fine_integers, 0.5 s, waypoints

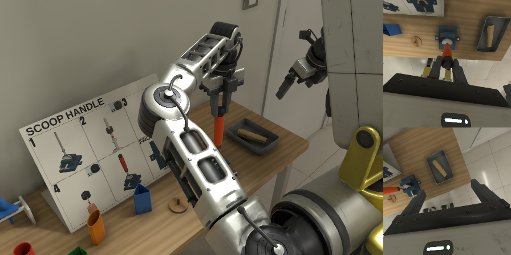R 429 -269 253, 40 -1 -91, -2 -100 1, 110. L 472 -25 245, 0 0 -100, -2 -100 0, 26. Base. Camera -121 462 769, 66 -44 -61, -55 -83 0
42886,-26873,25310,30643,-254,6458,11000,47158,-2464,24480,-31371,294,68,2613,0,0,0

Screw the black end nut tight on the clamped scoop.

42868,-26866,25312,30641,-254,6459,11000,47162,-2464,24467,-26502,16924,70,1522,-1,1,0
